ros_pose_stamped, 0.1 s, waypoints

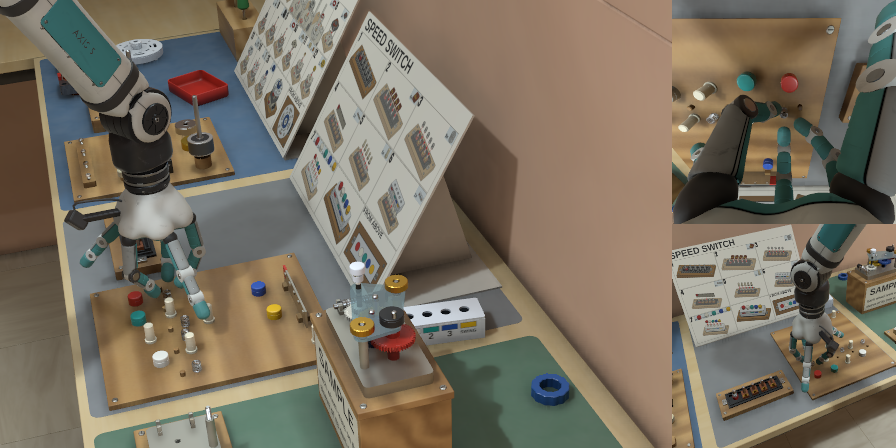R 515 254 837, 0 0 -100, 86 52 0, 24, tips 0 -19 146, 113 -37 129, 12 17 146, -12 17 146, -110 -36 132. Camera 335 -1027 1642, 28 82 -50, 93 -35 -6
pose: {position: {x: 0.5154, y: 0.2542, z: 0.8371}, orientation: {x: 0.492, y: 0.871, z: 0.001, w: 0.001}}
gripper: {position: 0.0244}
thumb: {thumb_x: 0.0000, thumb_y: -0.0188, thumb_z: 0.1463}
index: {index_x: 0.1129, index_y: -0.0367, index_z: 0.1289}
middle: {middle_x: 0.0123, middle_y: 0.0173, middle_z: 0.1465}
ring: {ring_x: -0.0121, ring_y: 0.0167, ring_z: 0.1465}
little: {little_x: -0.1104, little_y: -0.0357, little_z: 0.1315}

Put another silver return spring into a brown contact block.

pose: {position: {x: 0.5150, y: 0.2542, z: 0.8242}, orientation: {x: 0.493, y: 0.870, z: 0.002, w: 0.002}}
gripper: {position: 0.0134}
thumb: {thumb_x: 0.0000, thumb_y: -0.0130, thumb_z: 0.1465}
index: {index_x: 0.1123, index_y: -0.0364, index_z: 0.1293}
middle: {middle_x: 0.0093, middle_y: 0.0133, middle_z: 0.1465}
ring: {ring_x: -0.0084, ring_y: 0.0117, ring_z: 0.1465}
little: {little_x: -0.1132, little_y: -0.0367, little_z: 0.1285}
